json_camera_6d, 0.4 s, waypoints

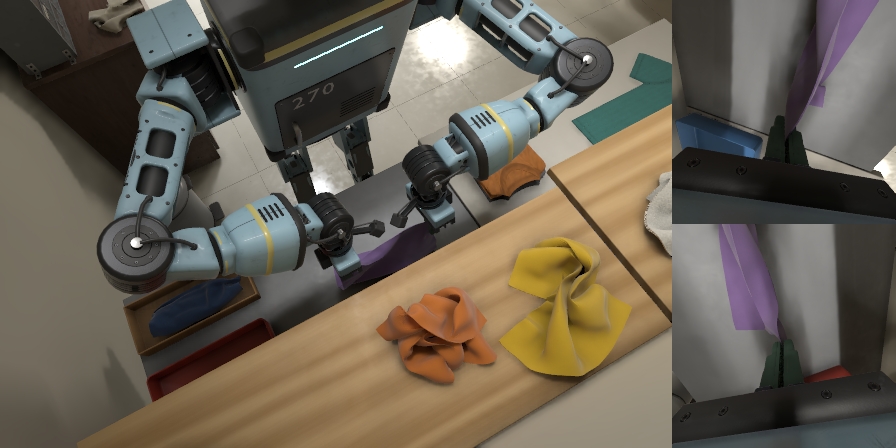R 20 104 902, 16 55 82, 44 70 -56, 2. L 216 7 931, 25 51 83, -44 -70 56, 2. Base. Camera 1045, -6 -37 -93
{"right": {"position": [0.020, 0.104, 0.902], "rotation": [0.884, -0.449, 0.128, 0.438, 0.704, -0.559], "gripper": 0.002}, "left": {"position": [0.216, 0.007, 0.931], "rotation": [-0.866, 0.497, -0.048, -0.435, -0.703, 0.562], "gripper": 0.002}, "base": [0.000, 0.000, 0.000]}

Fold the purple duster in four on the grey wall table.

{"right": {"position": [0.030, 0.126, 0.911], "rotation": [0.883, -0.453, 0.126, 0.425, 0.653, -0.627], "gripper": 0.003}, "left": {"position": [0.226, 0.028, 0.940], "rotation": [-0.864, 0.501, -0.057, -0.420, -0.652, 0.632], "gripper": 0.003}, "base": [0.000, 0.000, 0.000]}
